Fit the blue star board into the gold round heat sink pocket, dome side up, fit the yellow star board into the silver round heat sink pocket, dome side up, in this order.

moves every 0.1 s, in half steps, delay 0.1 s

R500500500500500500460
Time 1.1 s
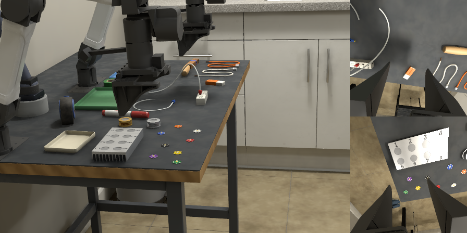C519 R469597559497600501522499598075 L502598703499600500522501598075

R504500507500498500500
R511502517499496501500
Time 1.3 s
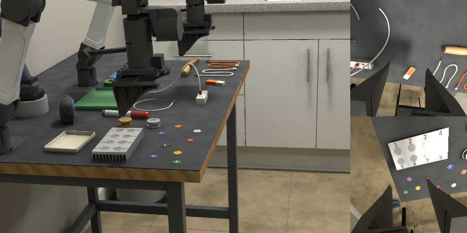C519 R469597560497600501522499598051 L502598703499600500522501598075

R523508533499492501500
R540516553497486500500
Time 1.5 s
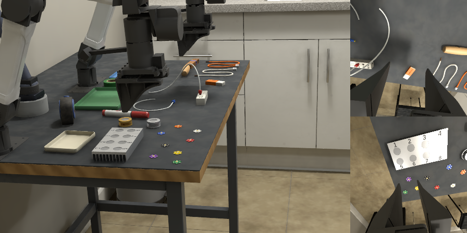C519 R470597561497600501520500598035 L502598703499600500522501598075

R550526571497480497500
R556538582497476497500
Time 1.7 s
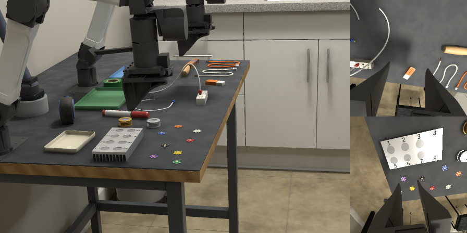C519 R474599567497600500514500599035 L502598703499600500522501598075

R559548588497474500500
R560558592497470500500
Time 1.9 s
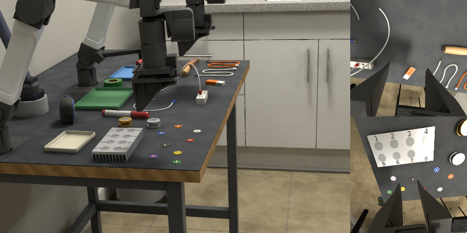C519 R478602574497600500507500600035 L503598703499600500522501598075

R554564589497470500500
R546568580496472498500
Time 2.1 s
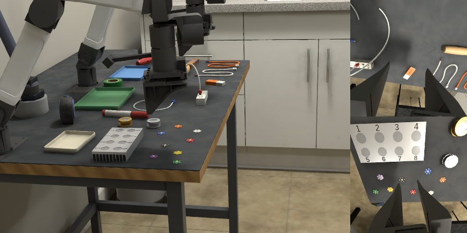C519 R483608582497600499498501600035 L502598703499600500522501598075

R531568564497476500500
R516568549497480503500
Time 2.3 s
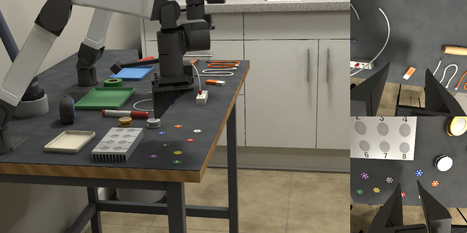C519 R485613588497600498491502600035 L503598703499600500522501598075

R506558533
R498548521496494504500
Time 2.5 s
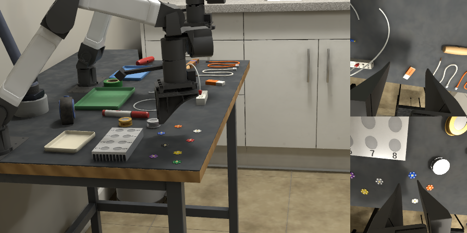C519 R486617591497600498487502599035 L503598703499600500522501598075

R494538511
R494530508
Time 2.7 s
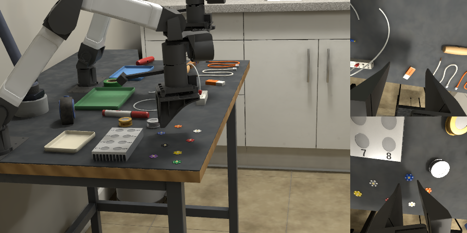C519 R486620592497600497486503599035 L502598703499600500522501598075

hold
hold
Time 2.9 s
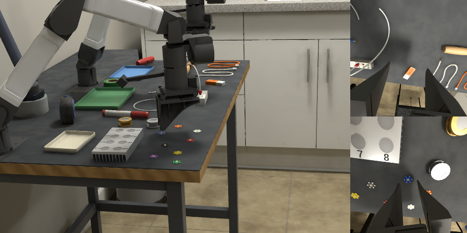C519 R486621593496600497485502599035 L502598703499600500522501598075

R496514501
hold
hold
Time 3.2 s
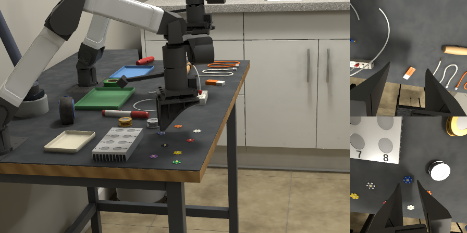C519 R486621593496600497485502599035 L502598703499600500522501598075

R497514500
R499520496
R499524493498502504500
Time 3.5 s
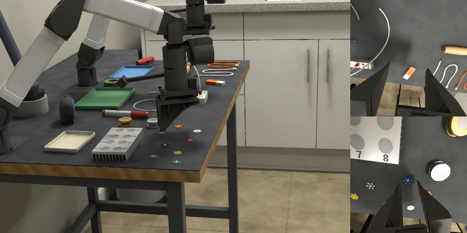C519 R486621593496600497486503599035 L502598703499600500522501598075

R499526493
R499524493
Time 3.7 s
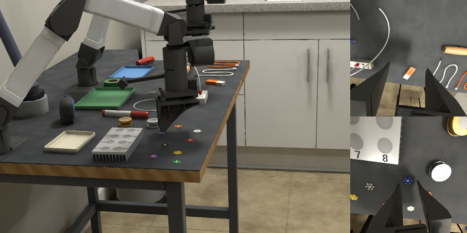C519 R486622592495600497486502599035 L502598703499600500522501598075

R500518494499502501500
R499514493
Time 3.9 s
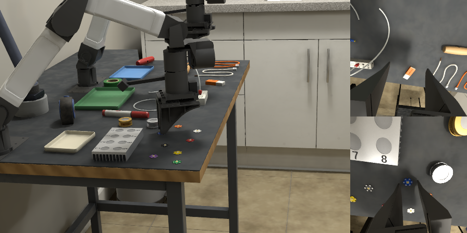C519 R486623592495600497486502599035 L502598703499600500522501598075

hold
hold
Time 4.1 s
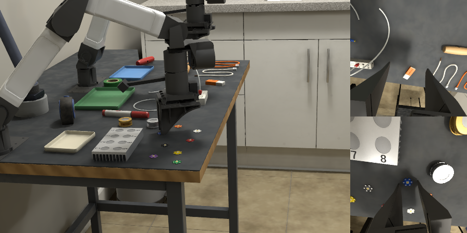C519 R487624592496600497486502599035 L502598703499600500522501598075

hold
R497516494
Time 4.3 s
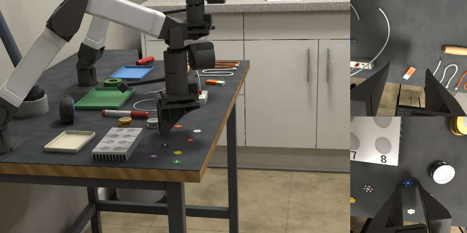C519 R487624592496600497486502599035 L502598703499600500522501598075

R497520494
R497520494
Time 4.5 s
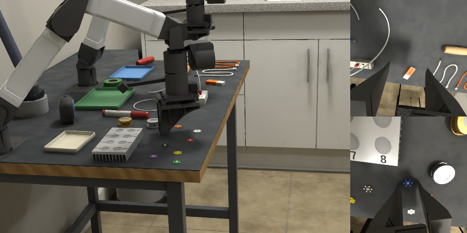C519 R487624592496600497486502599035 L502598703499600500522501598075

R497518494498502504482
hold
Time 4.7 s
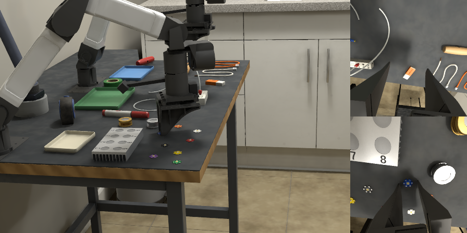C519 R486624592496600497486502599024 L502598703499600500522501598075

hold
hold
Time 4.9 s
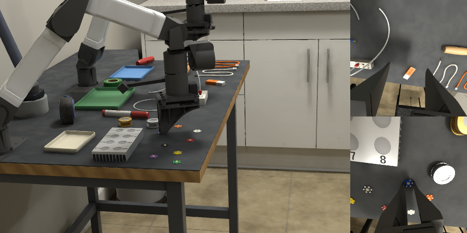C519 R486624592496600497486502599019 L502598703499600500522501598075

hold
R497518494497500503497
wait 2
R502492493500502500500
R503466497500500497500
R491448505502494496500
R481436518503488492500
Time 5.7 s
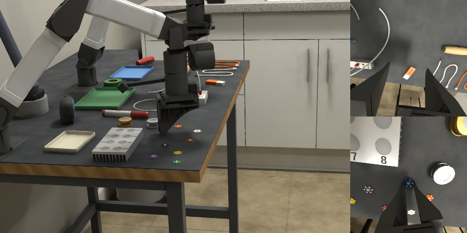C519 R486623592494600497486502599019 L502598703499600500522501598075

R469432532505482482500
R452438551506476478500
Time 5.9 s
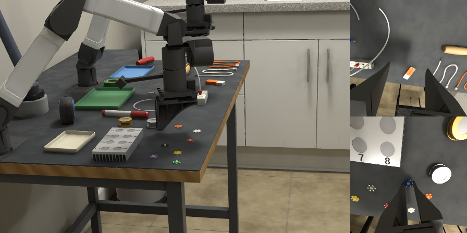C519 R484618593497600498483502599019 L502598703499600500522501598075

R432458562508474479500
R420476564506474480500
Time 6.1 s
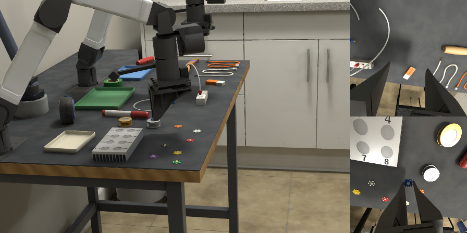C519 R480613598504600500476501597019 L503598703499600500522501598075

R418492559506476483500
R422500555505478485500
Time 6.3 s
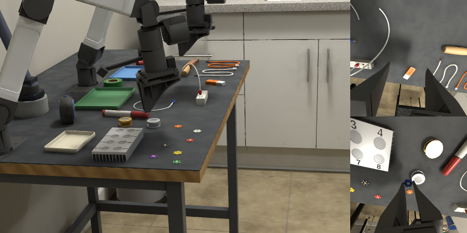C519 R474612603510599502469501595019 L502598703499600500522501598075

R438508545503484486500
R454514536502488490500
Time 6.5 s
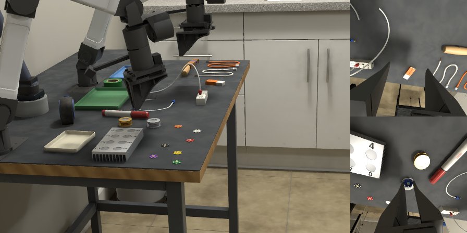C519 R467612608514599504463501593019 L503598703499600500522501598075

R473518523502492493500
R484518515
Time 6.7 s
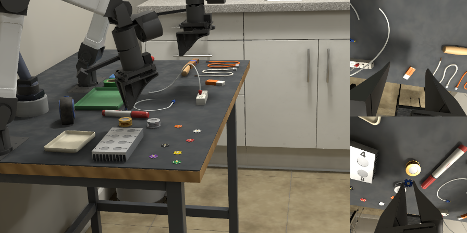C519 R464614611516599505460501592019 L503598703499600500522501598075

R491514508
R496508507
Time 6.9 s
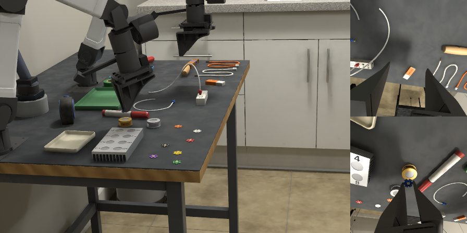C519 R463616612516598506459501591019 L502598703499600500522501598075

R498502504
hold
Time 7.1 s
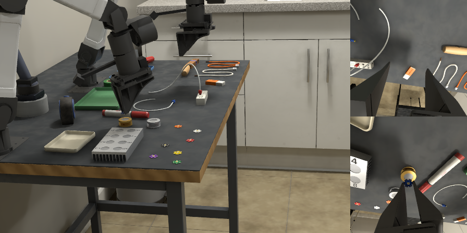C519 R463616612517598506459501591019 L502598703499600500522501598075

R499500501500500497500
hold
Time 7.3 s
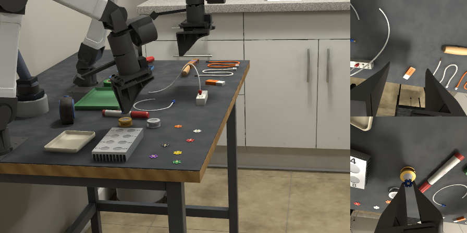C519 R463616612517598506459501591019 L502598703499600500522501598075

hold
hold
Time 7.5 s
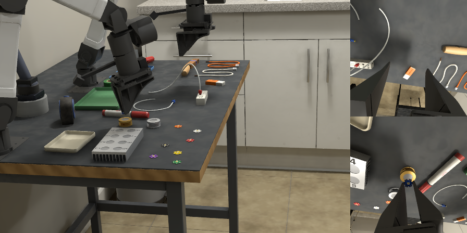C519 R463617612517598506459501591019 L502598703499600500522501598075

R501504501
R503508503500500494500
R503512503502500493500
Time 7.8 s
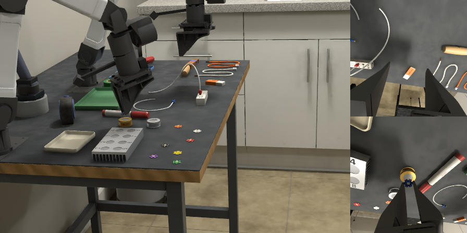C519 R463617612517598506459501591019 L502598703499600500522501598075

R503512503
hold
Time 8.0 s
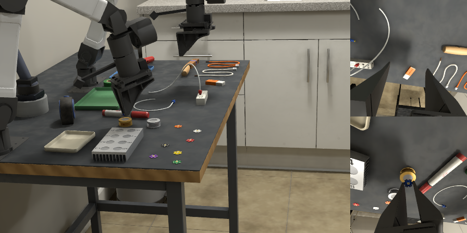C519 R463618612518598507458501591019 L502598703499600500522501598075

hold
R500500500
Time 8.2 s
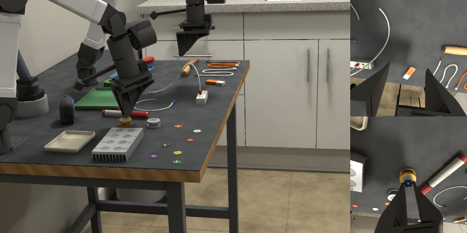C519 R463619612519598507459501591019 L502598703499600500522501598075

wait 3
R500504500
R500508500
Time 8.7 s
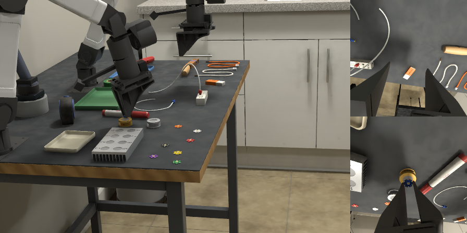C519 R463619613519598507459501591019 L502598703499600500522501598075

R500510500500500497500
R500510500
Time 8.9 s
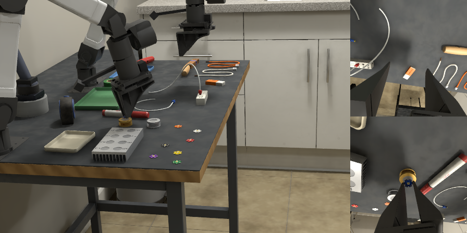C519 R463620613519598507458501591019 L502598703499600500522501598075

hold
hold
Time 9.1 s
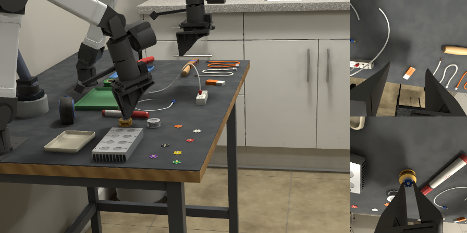C519 R463620613520598508458501591019 L502598703499600500522501598075

hold
R500500500
R500496500
R494496497497500503500
R486496494497500506500
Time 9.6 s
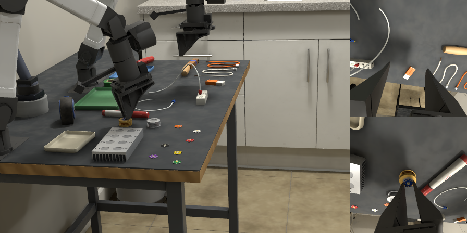C519 R463620613520598507458501591019 L502598703499600500522501598075

R486496494
hold
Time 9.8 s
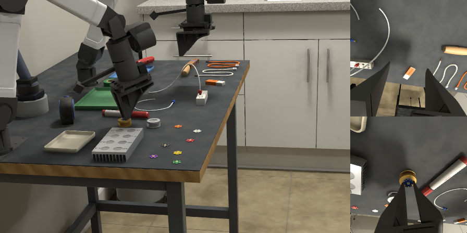C519 R462620612518598507459501591019 L502598703499600500522501598075

R493496498497500503500
hold
hold
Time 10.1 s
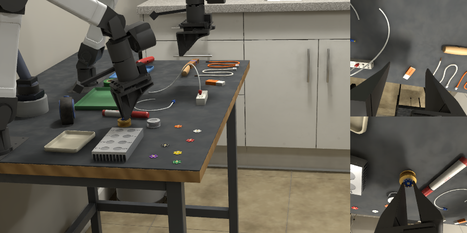C519 R462620612518598506458502591019 L502598703499600500522501598075

hold
R500494500500500500500
R501494501
R497494500499500501500
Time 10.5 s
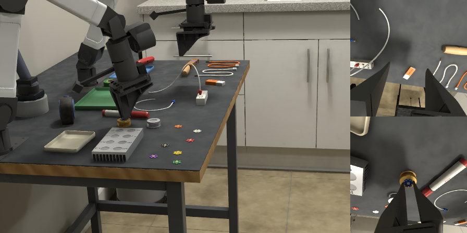C519 R462620612518598506458501591019 L502598703499600500522501598075

R490494495497502503500
R492494497497502503500
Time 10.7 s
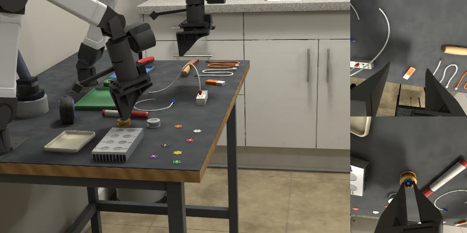C519 R461620611517598506459502591019 L502598703499600500522501598075

hold
R497494500499500501500
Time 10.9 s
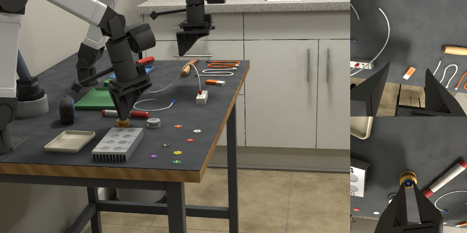C519 R461620611516599505459502591019 L503598703499600500522501598075

hold
hold
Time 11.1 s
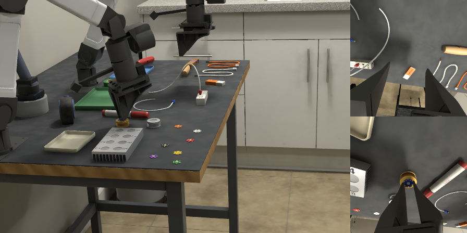C519 R460620611515599505459502591019 L502598703499600500522501598075

hold
R501494501500500500510
hold
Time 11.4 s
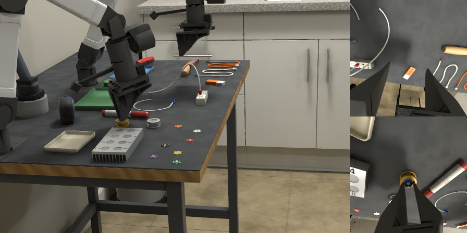C519 R460620611515599505459502591020 L503598703499600500522501598075

hold
hold
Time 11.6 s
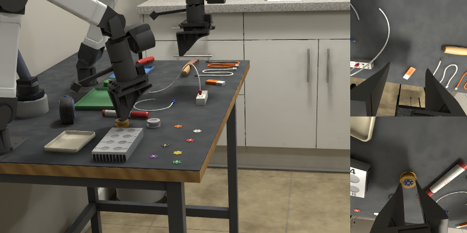C519 R460620611515599505459502591029 L503598703499600500522501598075

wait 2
R503480503500500497500
R507466502
R517462483501506501500
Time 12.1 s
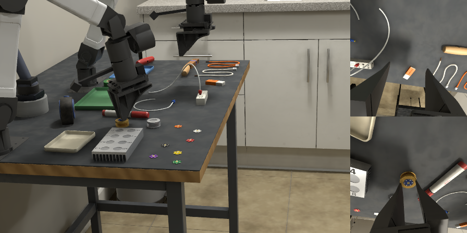C519 R460620611515599505459502591029 L503598703499600500522501598075

R531464465500514506506
R547472442500522508500
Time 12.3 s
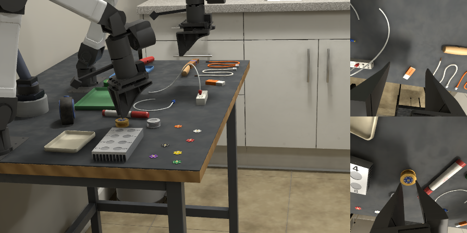C519 R461617610514599505461501592031 L503598703499600500522501598075

R560480424498526510500
R566490410498528510500
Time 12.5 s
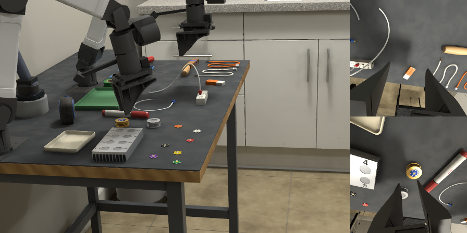C519 R466614605513599503467501594035 L502598703499600500522501598075

R568496406500530511500
R568500403500530511500
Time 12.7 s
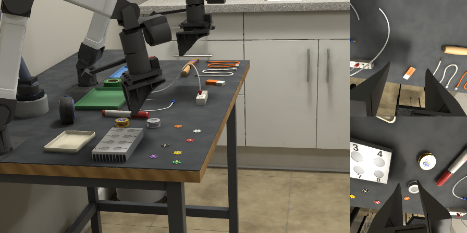C519 R471613597510599502475501597035 L502598703499600500522501598075

R569502401500530511500
R568506400498530510500
